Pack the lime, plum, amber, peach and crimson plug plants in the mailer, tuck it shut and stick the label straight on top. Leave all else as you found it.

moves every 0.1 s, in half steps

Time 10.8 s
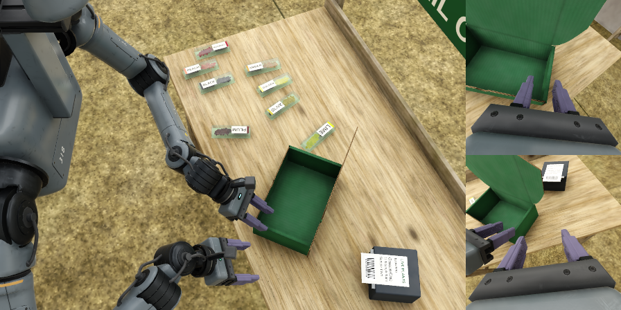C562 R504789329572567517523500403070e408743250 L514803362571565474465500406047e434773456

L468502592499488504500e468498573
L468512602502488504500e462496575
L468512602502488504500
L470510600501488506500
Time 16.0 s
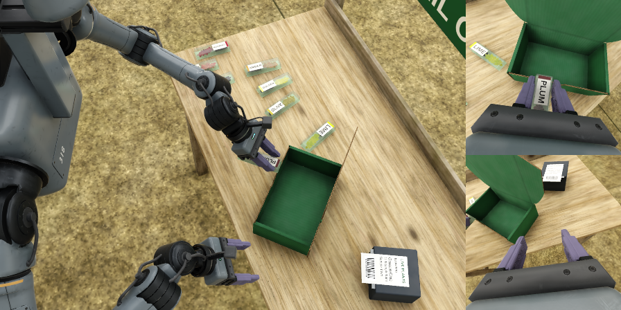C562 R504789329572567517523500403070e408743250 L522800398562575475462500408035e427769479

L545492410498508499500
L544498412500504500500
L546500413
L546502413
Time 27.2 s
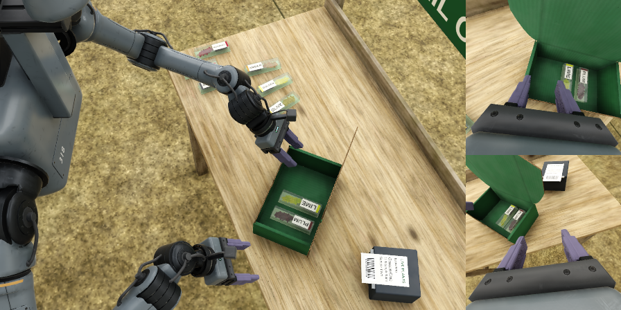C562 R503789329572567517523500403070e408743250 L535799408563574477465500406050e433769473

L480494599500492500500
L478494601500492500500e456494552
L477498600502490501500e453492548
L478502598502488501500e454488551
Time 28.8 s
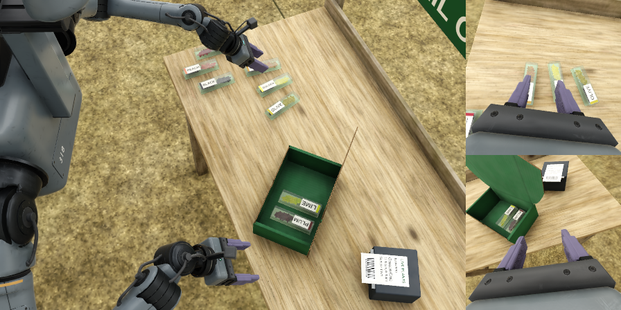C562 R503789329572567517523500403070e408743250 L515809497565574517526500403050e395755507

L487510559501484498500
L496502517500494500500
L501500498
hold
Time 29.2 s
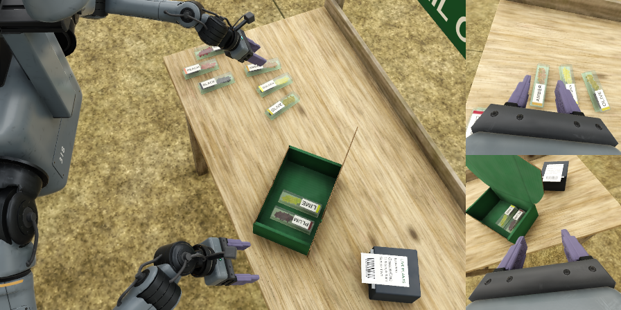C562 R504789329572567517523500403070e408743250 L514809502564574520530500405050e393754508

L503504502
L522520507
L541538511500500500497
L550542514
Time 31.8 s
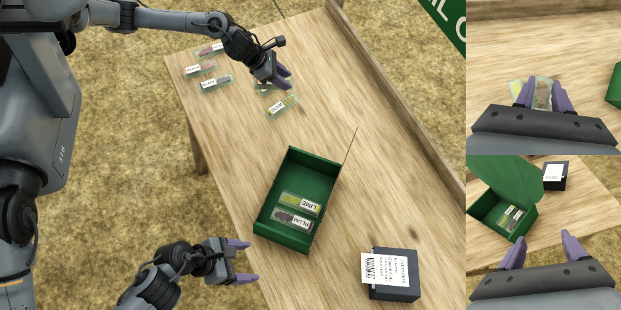C562 R503789329572567517523500403070e408743250 L535804469567574497495500400035e415761498

L522480392500528500500e547512466
L522484392499524502500e547510462
L523488393499522502500e549510456
L523492393500518500500e545510453
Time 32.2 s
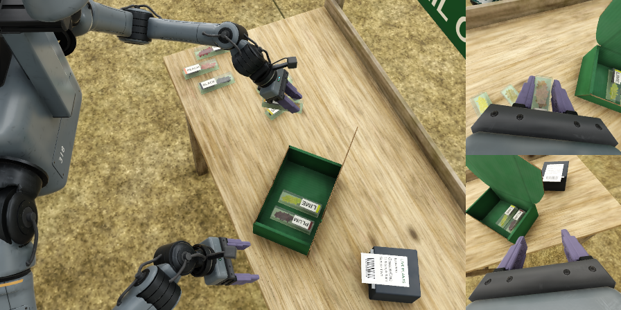C562 R503789329572567517523500403070e408743250 L540800445565575484476500403035e426763490

L522496395500514500500e545510451
L522498395500512500500e543510447
L522502395498510499500e542508444
L522504395498508499500e540504443
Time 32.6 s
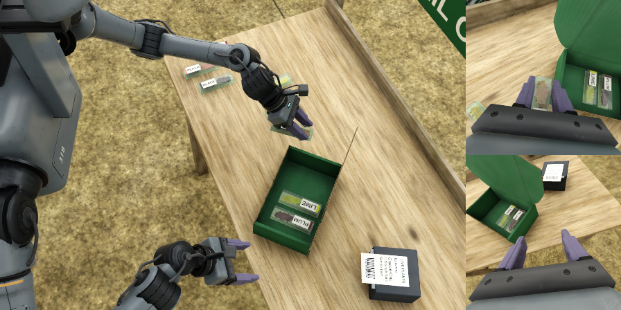C562 R504789329572567517523500403070e408743250 L545800422563574478467500406035e436765478

L521502396500508500500e542498441
L521502396500508500500e543494440
L521502396500508500500e541492438
L519502402500508500500e537490441
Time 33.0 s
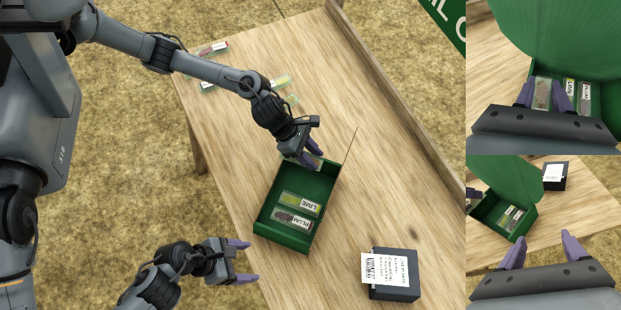C562 R504789329572567517523500403070e408743250 L550800398561574474461500408035e445764464

L513500441
L505500482
hold
L498500503
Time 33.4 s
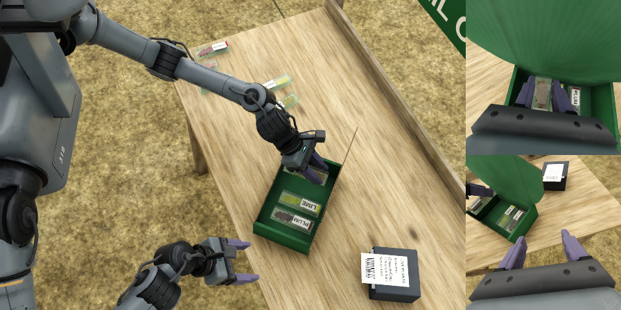C562 R503789329572567517523500403070e408743250 L552801391561574473459500409035e448763459

L500506500
L507536497
L513568494
L512578493
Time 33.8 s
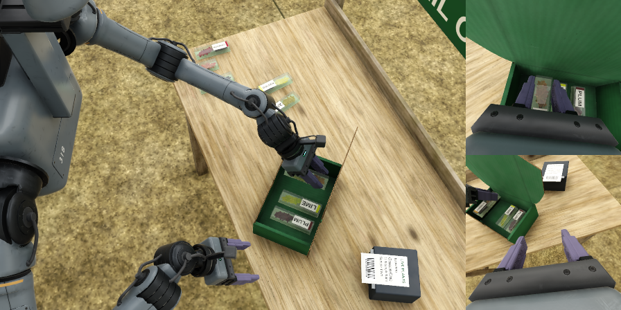C562 R503789329572567517523500403070e408743250 L553809390561575473459500409035e449763459

L508572496
L502558497e496506485
L500542500500500500509e494508487
L500522500
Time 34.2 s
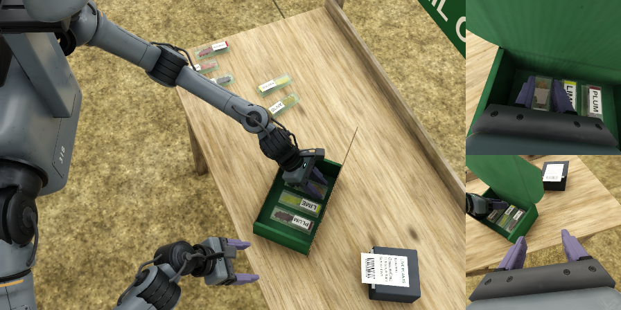C562 R503789329572567517523500403070e408743250 L554822389561574473459500409035e449764455

hold
L500500500
hold
hold
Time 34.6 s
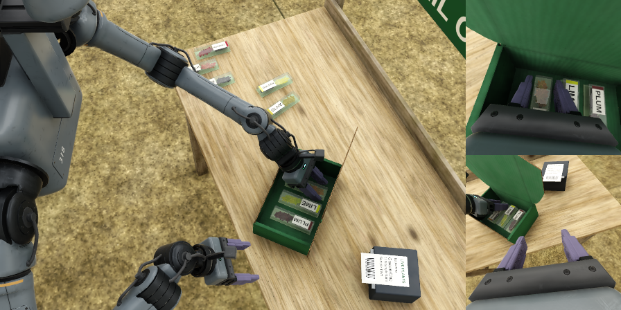C562 R503789329572567517523500403070e408743250 L554822389561574473459500409044e449764455

hold
hold
L493462503
L486424507
L472410520
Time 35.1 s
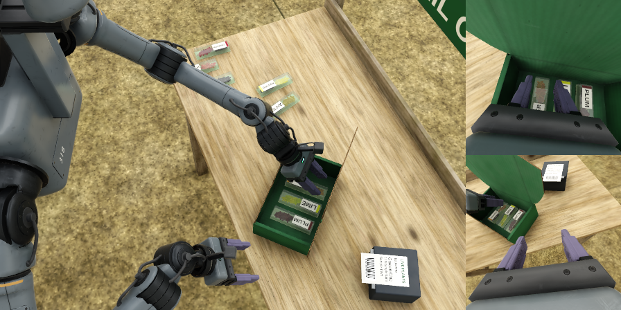C562 R504789329572567517523500403070e408743250 L552812390561574473459500409044e448764458

L458418534500498500506
L447446558499492497500e450520553
L443476582499486497500e435522562
L441498593499484497500e431514572
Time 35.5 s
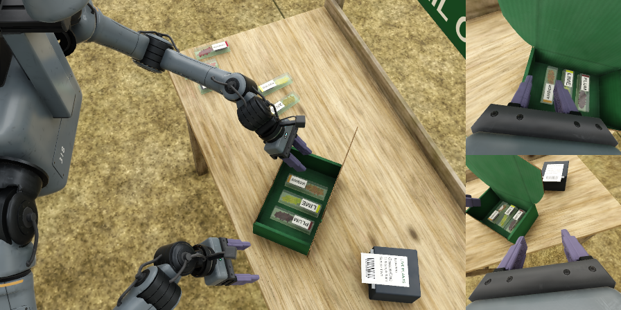C562 R503789329572567517523500403070e408743250 L540802405564573477466501406045e438767470

L446504596499482497500e431504574
L447506594501482496500e430498573
L447506594501484496500e428490572
L445508593499484497500e428482572
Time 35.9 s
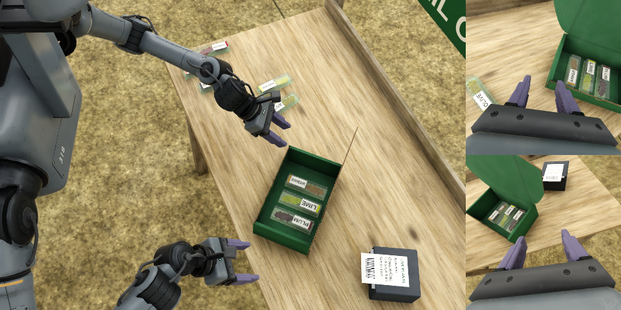C562 R503789329572567517523500403070e408743250 L528803426569571486478501402050e422767487

L447506594499482497500e429474570
L447508594501482496500e430466569
L447508594501482496500e431460567
L447506594501484496500e435452562
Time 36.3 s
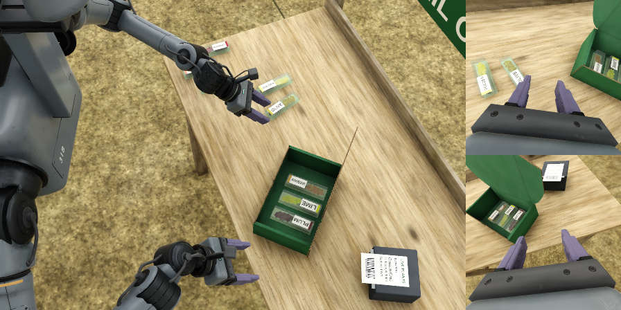C562 R503789329572567517523500403070e408743250 L516804447572569495492502400050e406759502

L446506596501484496500
L446506596499482497500
L447506594499482497500
L447506594501482496500
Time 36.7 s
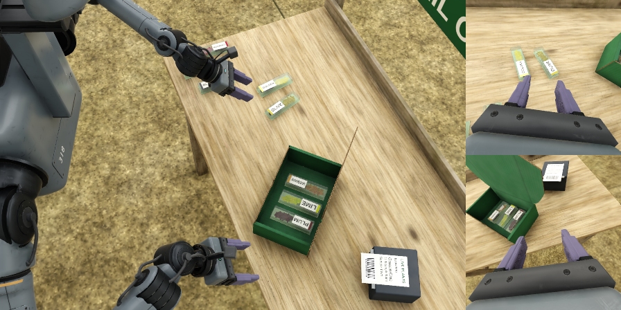C562 R503789329572567517523500403070e408743250 L504806468574567505505501400050e394745515

L447508594501482496500
L445508593501482496500
L446506596501482496500e484414535
L446506596501484496500e501408532
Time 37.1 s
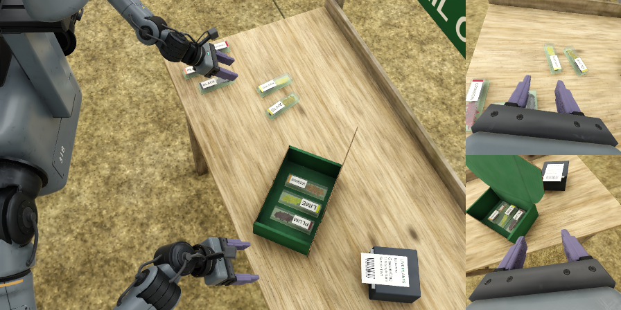C562 R503789329572567517523500403070e408743250 L491807489575565515518501402050e388726524

L446508596502484497500e524402528
L447508590501482498500e562398522
L451506580499484497500
L451506585501484496500e573428503
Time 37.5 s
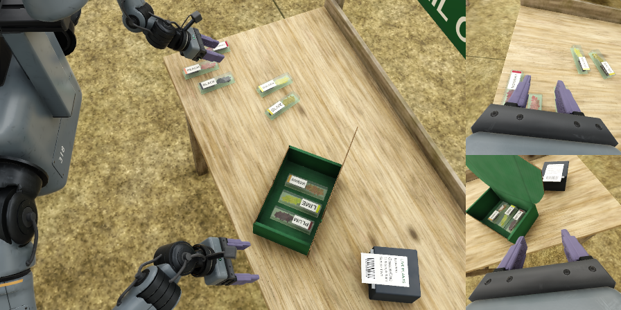C562 R503789329572567517523500403070e408743250 L481808506574563522528500404050e401703529

Re500498500 L446506592501482496500e535458497
L459504569501486498500e511476498
L483502529
hold
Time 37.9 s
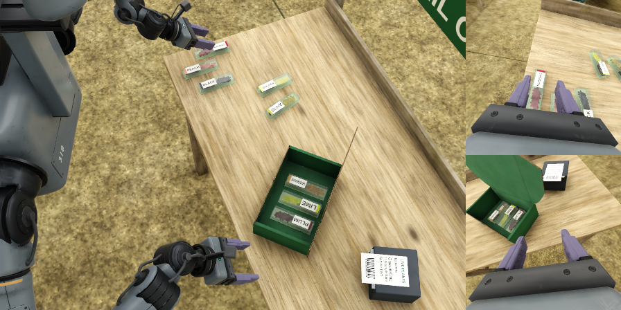C562 R503789329572567517523500403070e408743250 L474809520573562529537500407050e406697528

L500500500
hold
hold
L521512509500504500500
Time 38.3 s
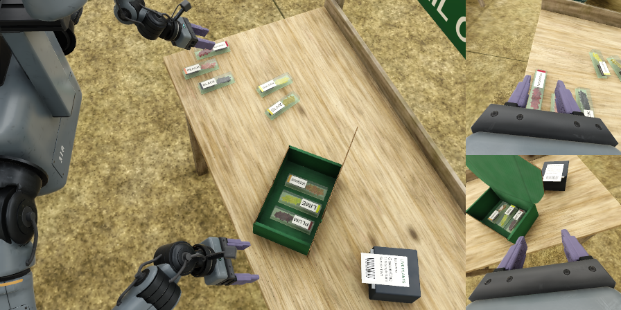C562 R503789329572567517523500403070e408743250 L474809520573562528536500407050e407697528

L549528523500510500497
L552540527500510500500e444564501
L536548522500506500500e434584494
L524546511500502500497e438584488
